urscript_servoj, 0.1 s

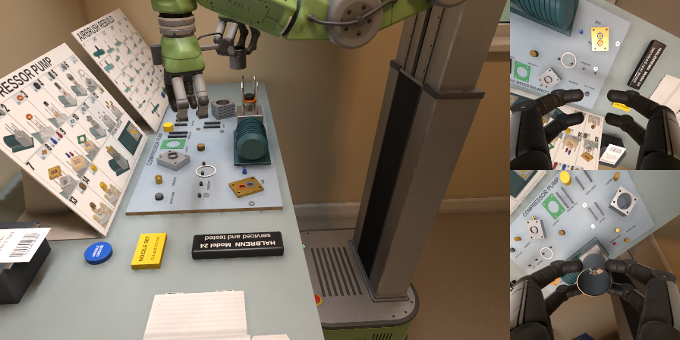R joints -26 -38 89 66 112 156 -96, 388 -53 1046, 1 -1 -100, -59 -81 0, 28, tips 19 -23 130, 18 21 130, -18 22 130, -18 -23 131. L joints 6 -16 72 56 121 147 45, 489 239 1011, 0 0 -100, -35 94 -1, 30, tips 18 23 131, 18 -23 130, -18 -23 130, -18 23 130. Torso joints 820. Base. Camera 390 846 1278, -4 -83 -55, -100 5 0
servoj([-0.4461, -0.6698, 1.5475, 1.1504, 1.9555, 2.7285, -1.6727]) # right
rq_move(198) # right
set_thumb([0.019, -0.023, 0.130]) # right
set_index([0.018, 0.021, 0.130]) # right
set_middle([-0.018, 0.022, 0.130]) # right
set_ring([-0.018, -0.023, 0.131]) # right
servoj([0.1020, -0.2819, 1.2556, 0.9860, 2.1167, 2.5576, 0.7933]) # left
rq_move(195) # left
set_thumb([0.018, 0.023, 0.131]) # left
set_index([0.018, -0.023, 0.130]) # left
set_middle([-0.018, -0.023, 0.130]) # left
set_ring([-0.018, 0.023, 0.130]) # left
set_torso([0.820])
set_base([0.000, 0.000, 0.0000])

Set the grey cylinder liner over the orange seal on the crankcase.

servoj([-0.5340, -0.7141, 1.5471, 1.1966, 1.9317, 2.7595, -1.5996]) # right
rq_move(227) # right
set_thumb([0.018, -0.016, 0.127]) # right
set_index([0.018, 0.008, 0.124]) # right
set_middle([-0.018, 0.009, 0.124]) # right
set_ring([-0.018, -0.008, 0.124]) # right
servoj([0.1018, -0.2797, 1.2531, 0.9859, 2.1182, 2.5559, 0.7948]) # left
rq_move(194) # left
set_middle([-0.018, -0.023, 0.131]) # left
set_ring([-0.018, 0.023, 0.131]) # left
set_base([0.000, 0.000, -0.0001])
